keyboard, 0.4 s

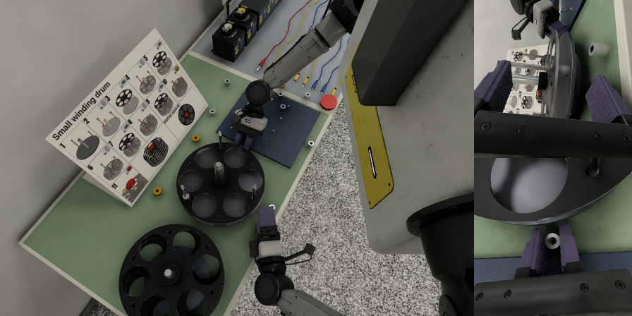R 8 856 491, -30 72 -63, -90 0 43, 19. L 66 811 242, -9 5 99, 0 100 -5, 94. Base. Camera 880, -1 89 46, 100 1 0

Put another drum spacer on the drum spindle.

R> r6 x19 L> r6 s2
